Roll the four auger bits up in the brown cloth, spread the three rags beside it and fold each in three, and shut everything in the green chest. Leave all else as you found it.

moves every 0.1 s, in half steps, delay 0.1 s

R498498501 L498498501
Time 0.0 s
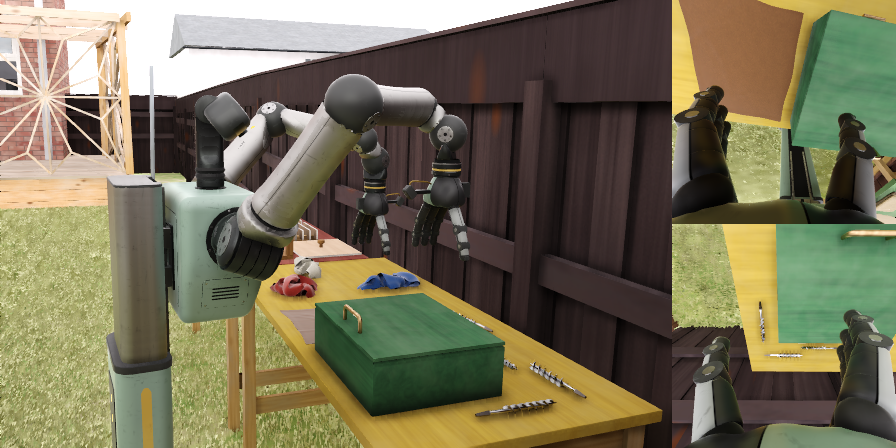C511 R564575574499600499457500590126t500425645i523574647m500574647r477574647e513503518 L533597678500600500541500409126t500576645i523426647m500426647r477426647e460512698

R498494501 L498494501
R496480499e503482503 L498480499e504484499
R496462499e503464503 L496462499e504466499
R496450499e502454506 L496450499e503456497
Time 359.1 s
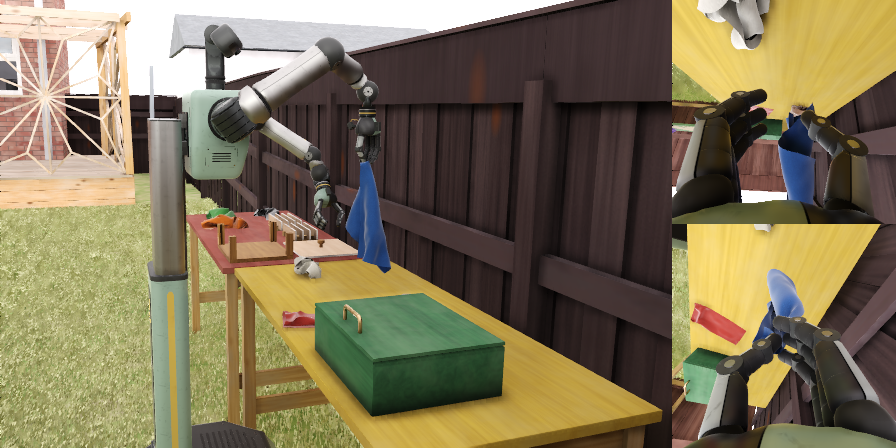C511 R531548805500600500568500573000t500489644i523498645m500506648r477498645e497464737 L501613851521577440594500534040t500529645i523472647m500472646r477473646e420514904

hold
hold
hold
hold
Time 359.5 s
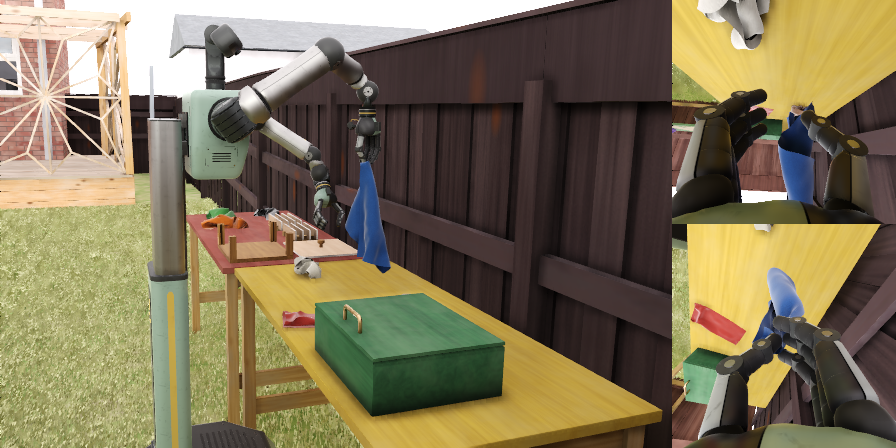C511 R531548805500600500568500573000t500489644i523498645m500506648r477498645e497464737 L501613851521577440594500534040t500529645i523472647m500472646r477473646e420514904

hold
hold
hold
hold
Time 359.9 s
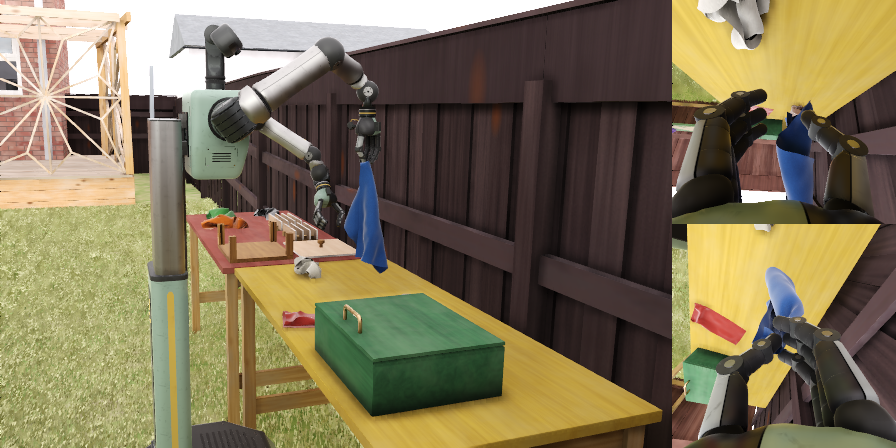C511 R531548805500600500568500573000t500489644i523498645m500506648r477498645e497464737 L501613851521577440594500534040t500529645i523472647m500472646r477473646e420514904

hold
hold
hold
hold
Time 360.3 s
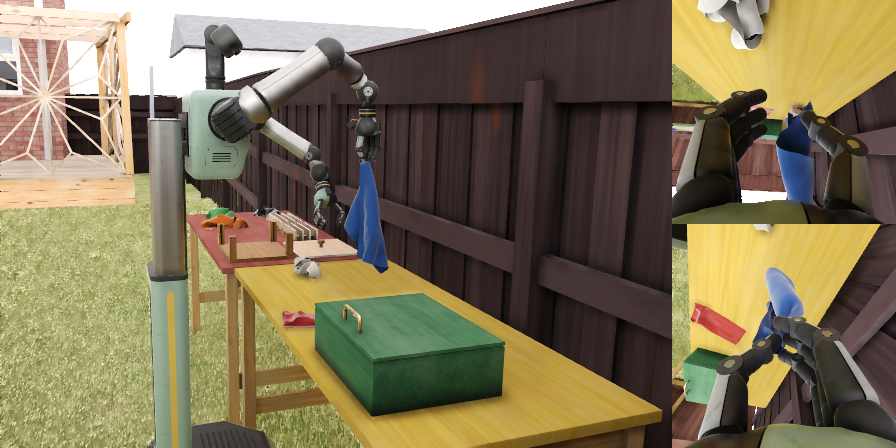C511 R531548805500600500568500573000t500489644i523498645m500506648r477498645e497464737 L501613851521577440594500534040t500529645i523472647m500472646r477473646e420514904

hold
hold
hold
hold
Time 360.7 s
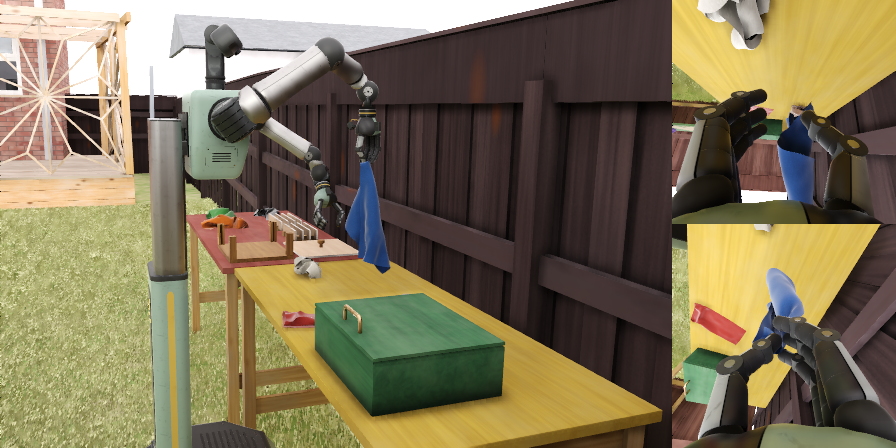C511 R531548805500600500568500573000t500489644i523498645m500506648r477498645e497464737 L501613851521577440594500534040t500529645i523472647m500472646r477473646e420514904

hold
hold
hold
hold
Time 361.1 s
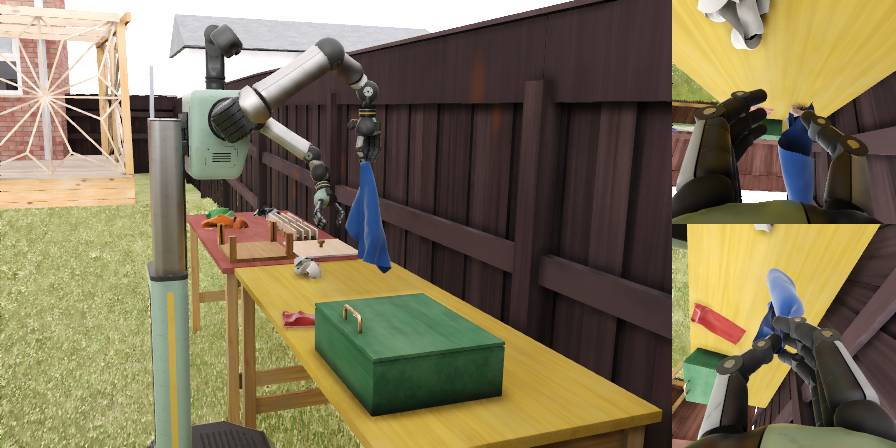C511 R531548805500600500568500573000t500489644i523498645m500506648r477498645e497464737 L501613851521577440594500534040t500529645i523472647m500472646r477473646e420514904

hold
hold
hold
hold
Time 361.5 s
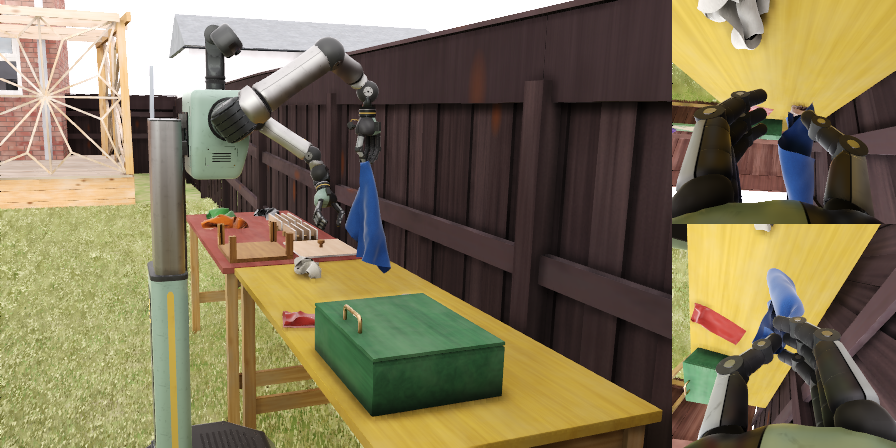C511 R531548805500600500568500573000t500489644i523498645m500506648r477498645e497464737 L501613851521577440594500534040t500529645i523472647m500472646r477473646e420514904

hold
hold
hold
hold
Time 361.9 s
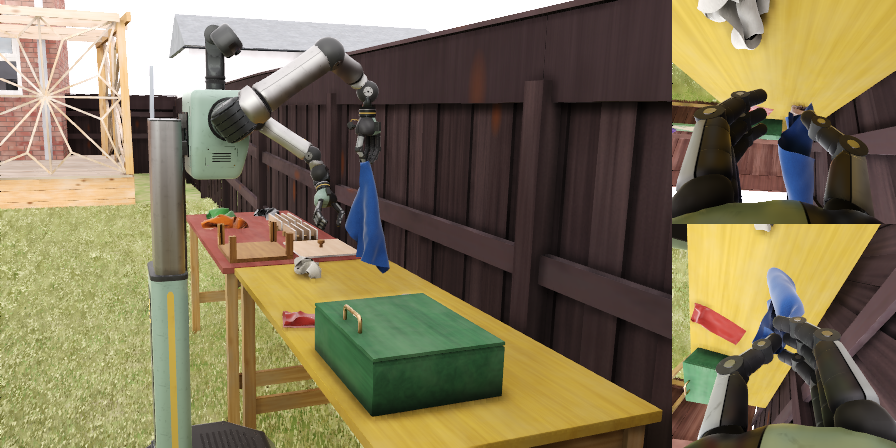C511 R531548805500600500568500573000t500489644i523498645m500506648r477498645e497464737 L501613851521577440594500534040t500529645i523472647m500472646r477473646e420514904

hold
hold
hold
hold
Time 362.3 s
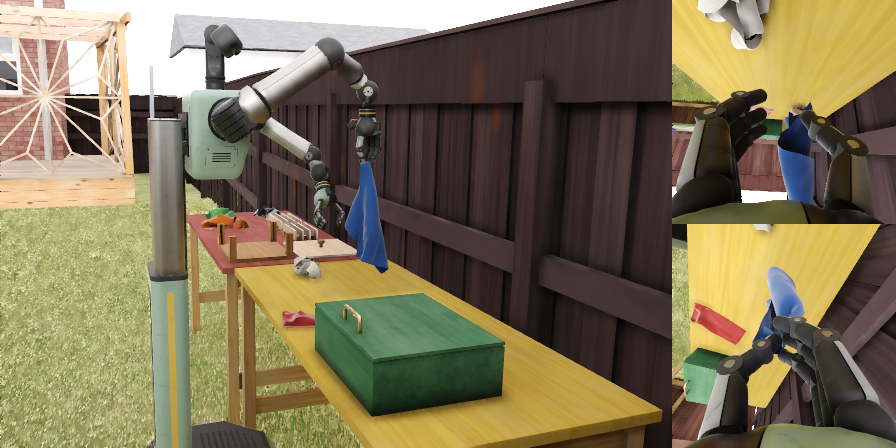C511 R531548805500600500568500573000t500489644i523498645m500506648r477498645e497464737 L501613851521577440594500534040t500529645i523472647m500472646r477473646e420514904

hold
hold
hold
hold
hold
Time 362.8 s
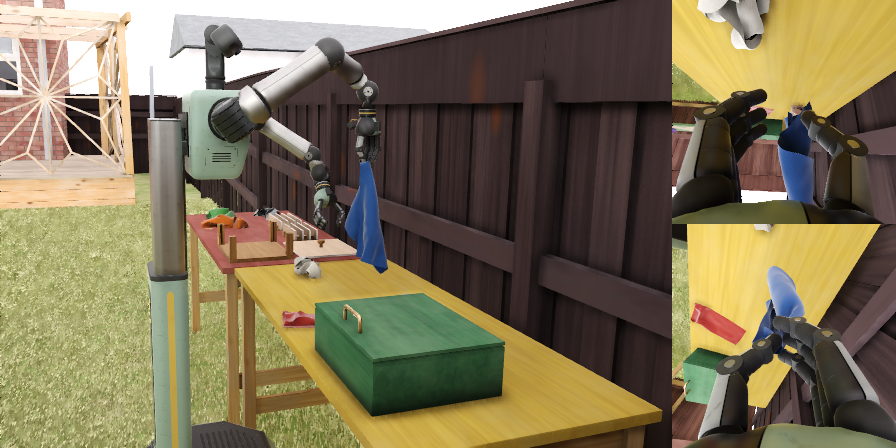C511 R531548805500600500568500573000t500489644i523498645m500506648r477498645e497464737 L501613851521577440594500534040t500529645i523472647m500472646r477473646e420514904

hold
hold
hold
hold
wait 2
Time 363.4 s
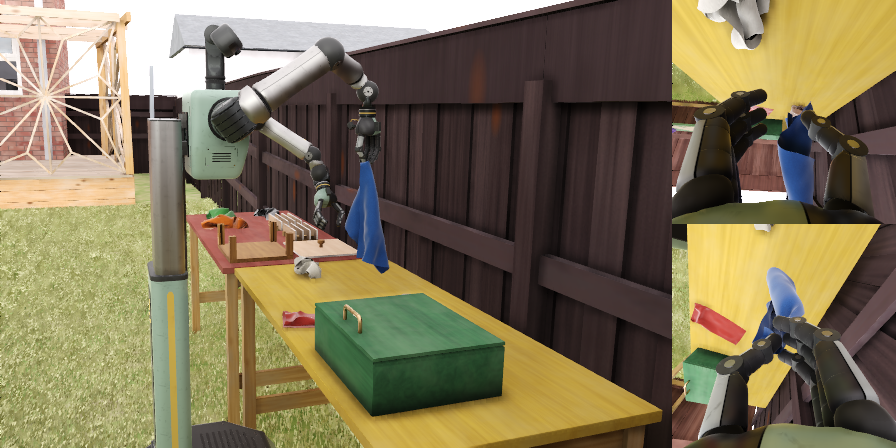C511 R531548805500600500568500573000t500489644i523498645m500506648r477498645e497464737 L501613851521577440594500534040t500529645i523472647m500472646r477473646e420514904

hold
hold
hold
hold
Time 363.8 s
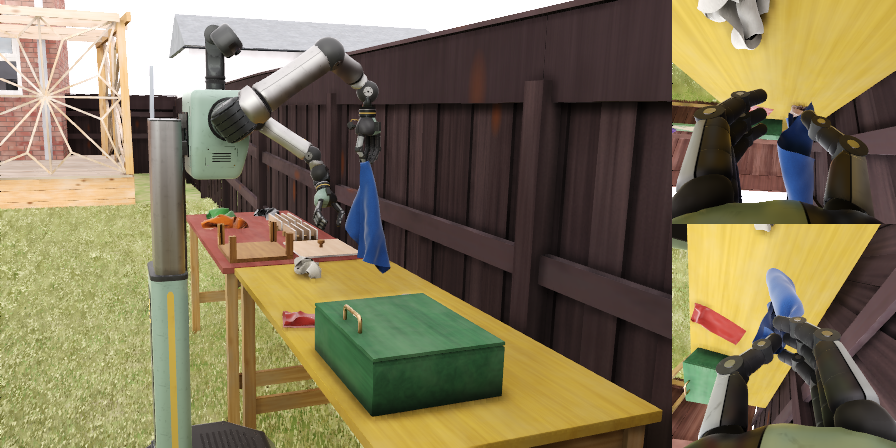C511 R531548805500600500568500573000t500489644i523498645m500506648r477498645e497464737 L501613851521577440594500534040t500529645i523472647m500472646r477473646e420514904

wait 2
R497498497500488500500 L501492496498502499500
R495498495500474500500 L504486493496506499500
R493498496500468500500 L506484492496508499500
R493498496500470500500 L506484490498508499500
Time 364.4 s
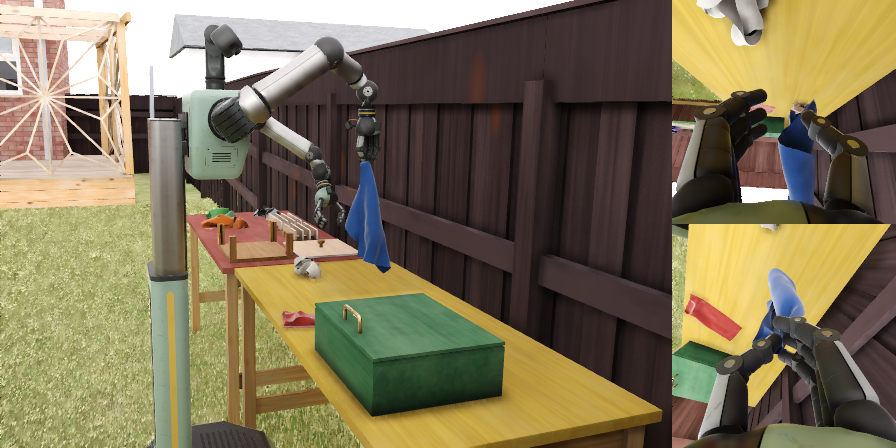C511 R531548805500600500556500583000t500489644i523498645m500506648r477498645e497463737 L502611850520575437595500530040t500529645i523472647m500472646r477473646e421514904

R493500496500470500500 L506482490496506499500
R493500496500470500500 L506482492496506499500
R493498496500470500500 L504484493496508499500
R491496496500468500500 L504484493496508499500
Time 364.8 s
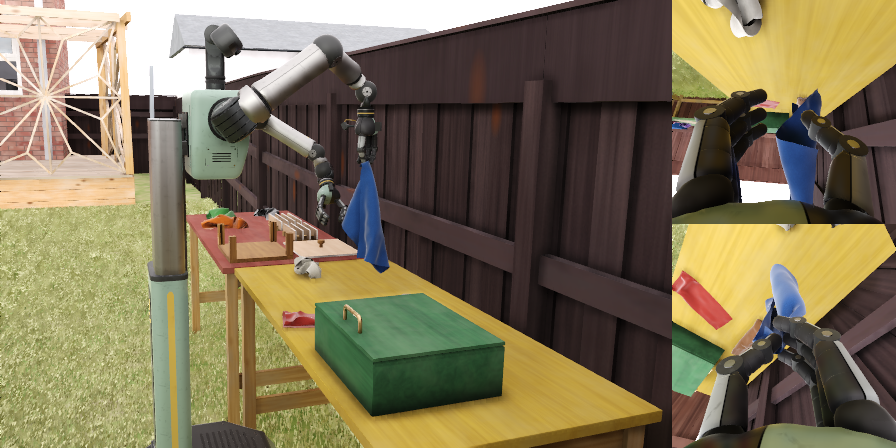C511 R530549805500600500536500593000t500489644i523498645m500506648r477498645e496461736 L503608849517573434597501525040t500529645i523472647m500472646r477473646e423513903

R491498496500468500500 L504484493496508501500
R491500496500470500500e491492506 L506484492496508501500
R491500496500470500500 L506484490496508499500
R491498496500470500500 L504484493498506499500
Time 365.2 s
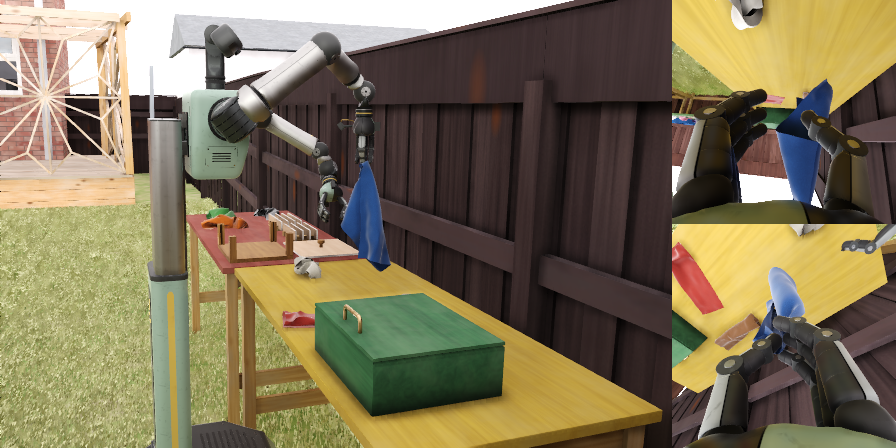C511 R528549805500600500513500599000t500489644i523498645m500506648r477498645e494459736 L505605847512571430598502519040t500529645i523472647m500472646r477473646e426512902

R491498496500470500500 L504484493498506499500
R488498495500470500500 L506484490496508499500
R488498495500470500500 L506484490496508499500
R491498496500470500500 L506484492496506499500
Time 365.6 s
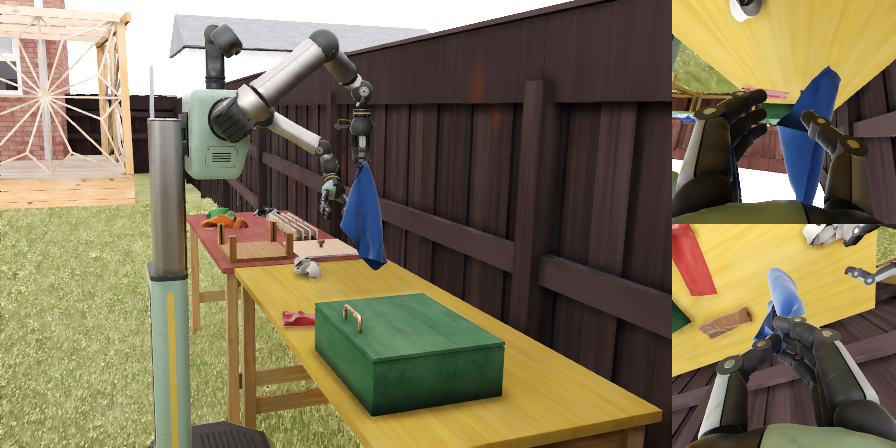C511 R526549805500600500490500600000t500489644i523498645m500506648r477498645e493458736 L506602846509569428599501514040t500529645i523472647m500472646r477473646e429511901

R491498496500470500500 L504484493496508499500
R489498497500470500500 L504484493496508499500
R489498497500470500500 L504484493496508501500
R491498496500468500500 L504484491496508501500
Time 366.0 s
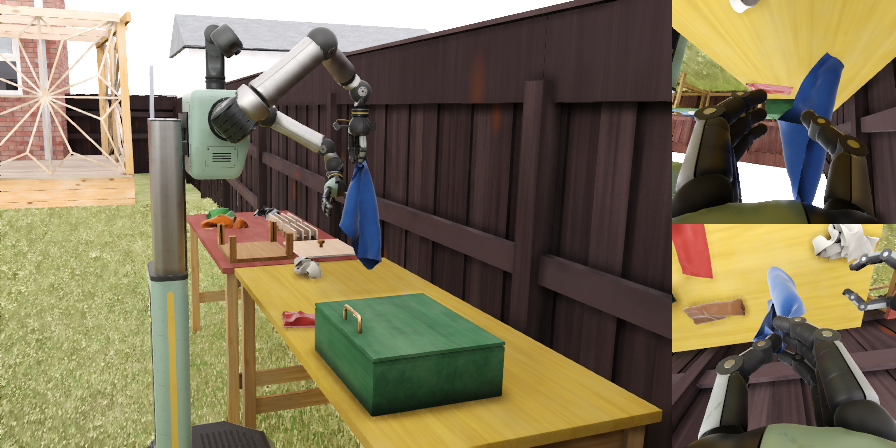C511 R524548805500600500468500595000t500489644i523498645m500506648r477498645e492456736 L507599845505566425600502508040t500529645i523472647m500472646r477473646e432510899

R491498496500468500500e489490505 L506486490496506499500
R490498494500470500500 L505486488496506499500
R489498497500470500500 L503488489496508499500
R489498497500470500500 L503490489496508499500
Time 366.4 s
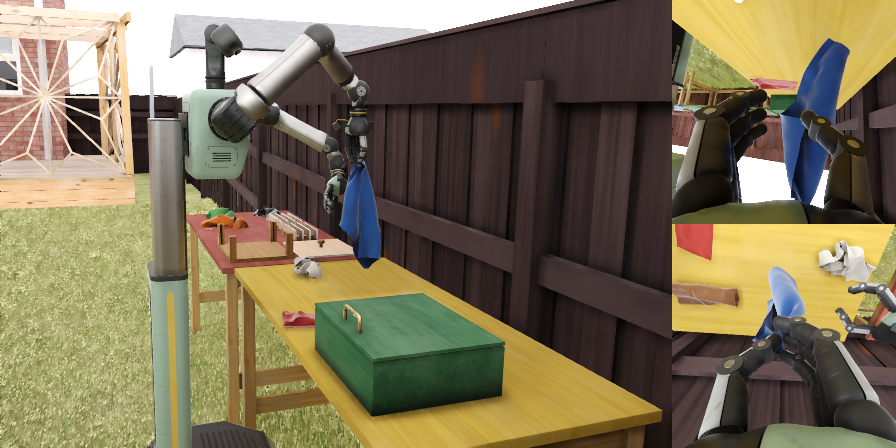C511 R523548805500600500446500584000t500489644i523498645m500506648r477498645e489454736 L508596843501564423600501503040t500529645i523472647m500472646r477473646e435509897

R491498496500470500500 L503494487498506499500
R491500496500468500500 L502496485498506499500
R491500496500470500500 L502496485498506501500
R491498496500470500500 L502496483496506501500
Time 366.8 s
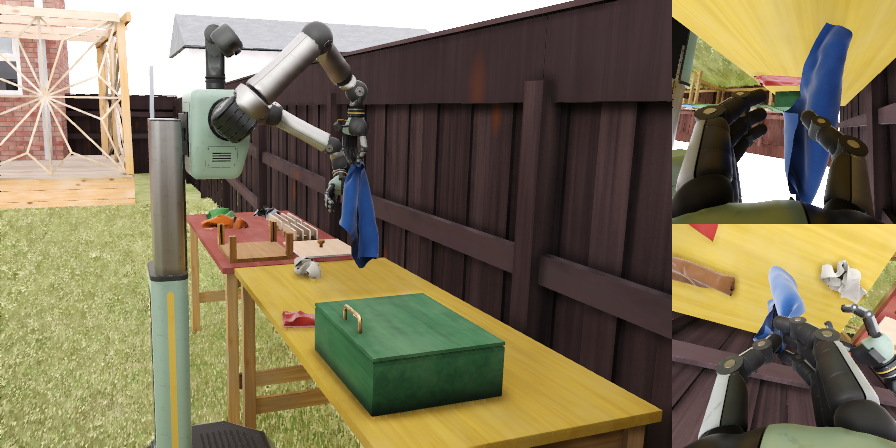C511 R521549805500600500428500570000t500489644i523498645m500506648r477498645e488452736 L509595841498562422600501498040t500529645i523472647m500472646r477473646e438509896

R491498496502470499500 L502498483496506499500
R491498496502470499500 L502498483498506499500
R493498496500470500500 L502498483498504499500
R492498494500470500500 L502498483498504501500
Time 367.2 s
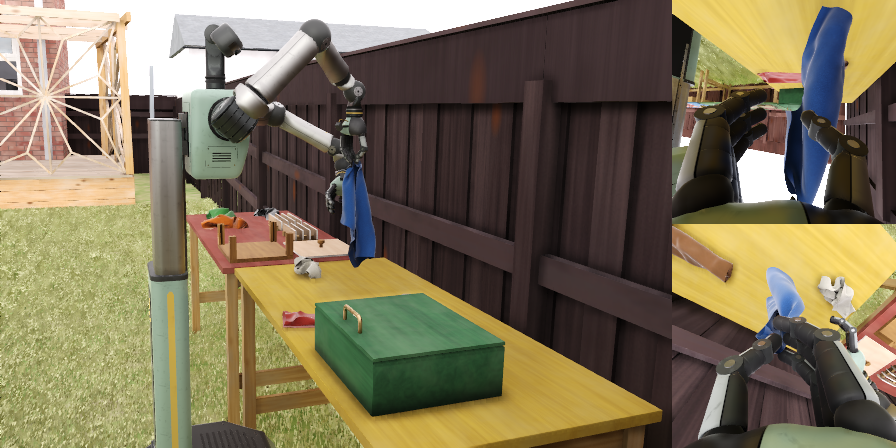C511 R519549804500600500413500549000t500489644i523498645m500506648r477498645e486451735 L510595837494560420600500493040t500529645i523472647m500472646r477473646e440510894

R493498496500470500500 L502500483496506501500
R493498498500468500500e500502506 L502498483496506499500
R493498498500470500500 L502498483498506499500
R495498497500472500500 L502498483498506499500
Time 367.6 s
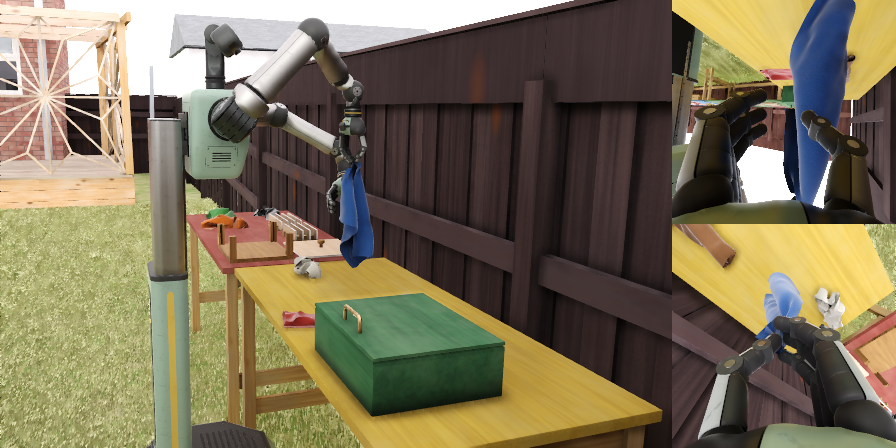C511 R518549804500600500405500530000t500489644i523498645m500506648r477498645e486450735 L511595835491558419599500489040t500529645i523472647m500472646r477473646e443511892

R497498495500482500500
hold
R497498497
hold
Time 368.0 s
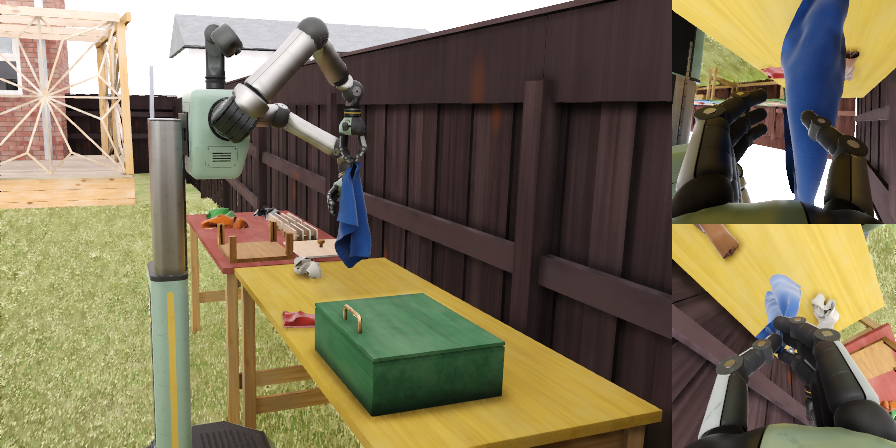C511 R518548804499600500403500522000t500489644i523498645m500506648r477498645e485449735 L511595833490557419599500488040t500529645i523472647m500472646r477473646e444511891

hold
hold
hold
hold
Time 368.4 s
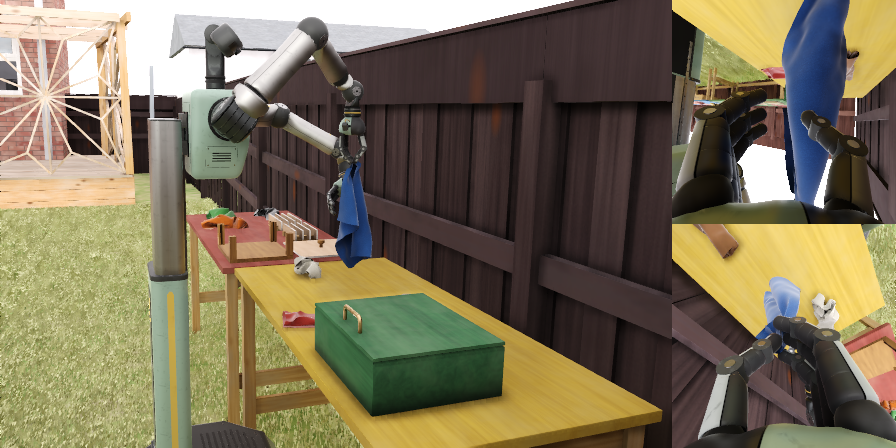C511 R518548804499600500403500523000t500489644i523498645m500506648r477498645e485450735 L511595834490557419599500488040t500529645i523472647m500472646r477473646e444511891

hold
hold
hold
hold
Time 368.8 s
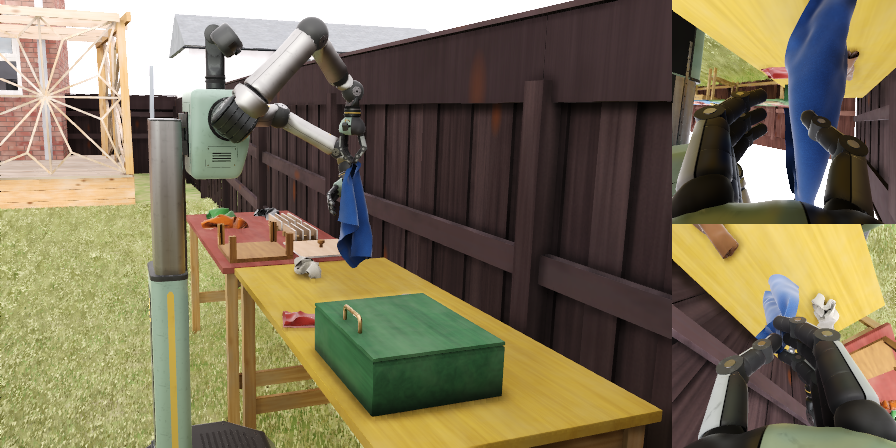C511 R518548804499600500403500523000t500489644i523498645m500506648r477498645e485450735 L511595834490557419599500488040t500529645i523472647m500472646r477473646e444511891

hold
hold
hold
hold
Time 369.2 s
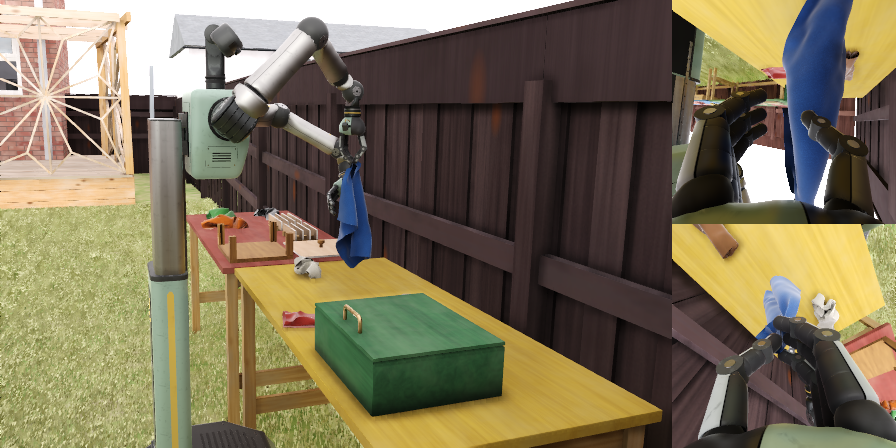C511 R518548804499600500403500523000t500489644i523498645m500506648r477498645e485450735 L511595834490557419599500488040t500529645i523472647m500472646r477473646e444511891

hold
hold
hold
hold
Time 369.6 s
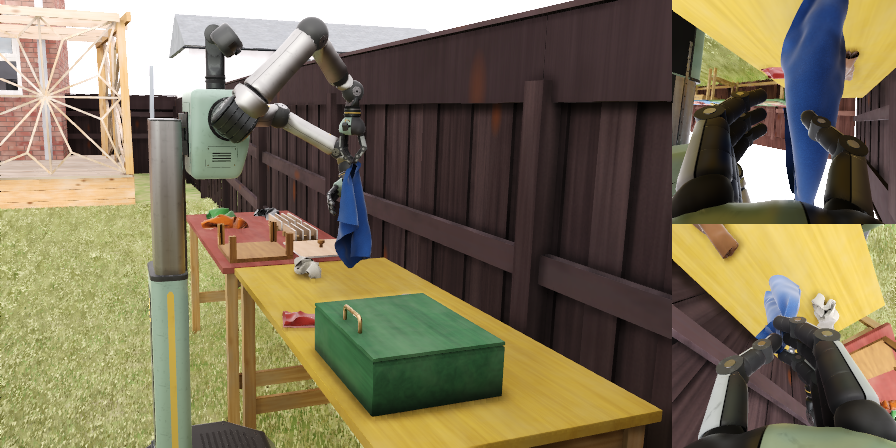C511 R518548804499600500403500523000t500489644i523498645m500506648r477498645e485450735 L511595834490557419599500488040t500529645i523472647m500472646r477473646e444511891

hold
hold
hold
hold
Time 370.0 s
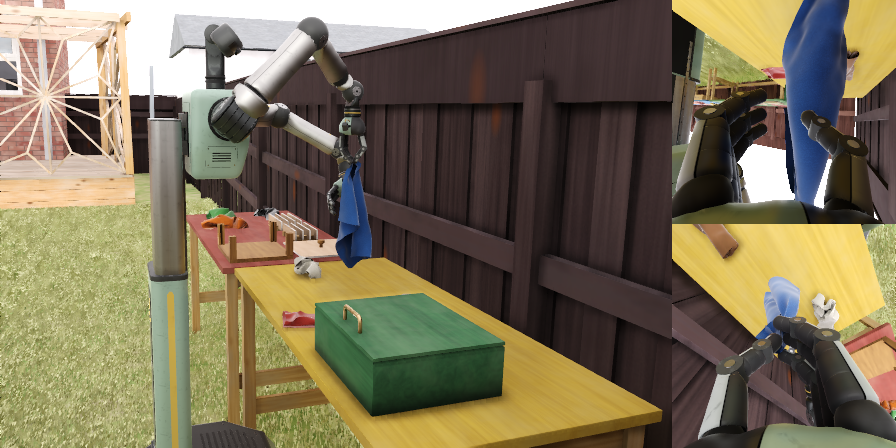C511 R518548804499600500403500523000t500489644i523498645m500506648r477498645e485450735 L511595834490557419599500488040t500529645i523472647m500472646r477473646e444511891

hold
hold
hold
hold
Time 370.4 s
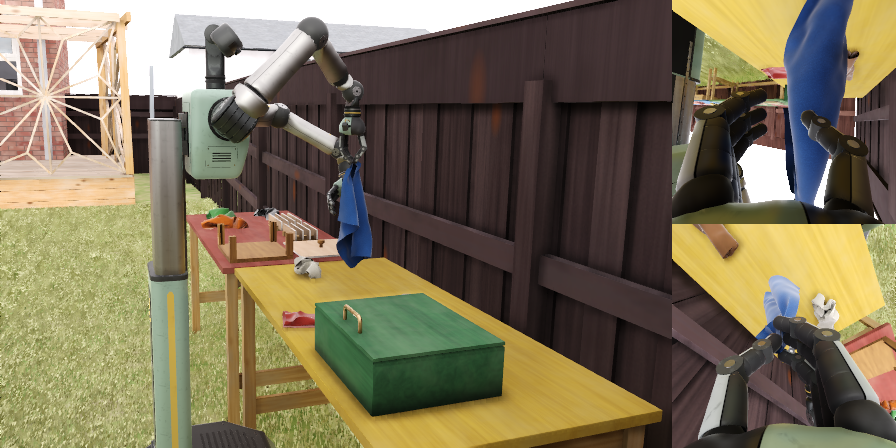C511 R518548804499600500403500523000t500489644i523498645m500506648r477498645e485450735 L511595834490557419599500488040t500529645i523472647m500472646r477473646e444511891

hold
hold
hold
hold
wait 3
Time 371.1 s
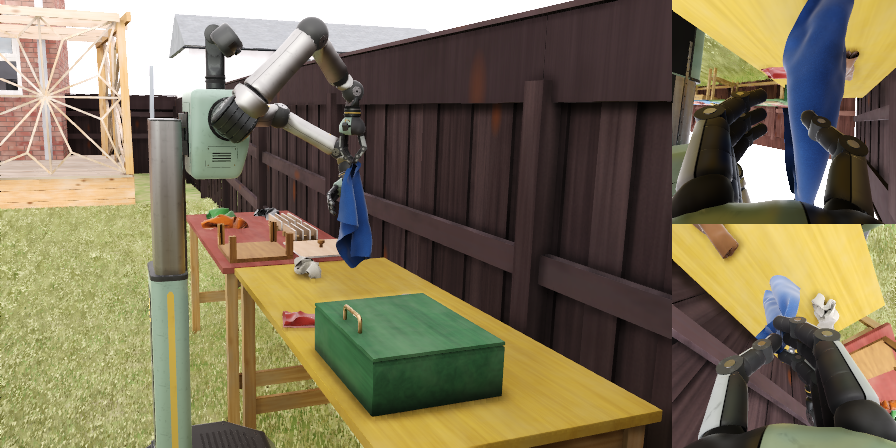C511 R518548804499600500403500523000t500489644i523498645m500506648r477498645e485450735 L511595834490557419599500488040t500529645i523472647m500472646r477473646e444511891

hold
hold
hold
hold
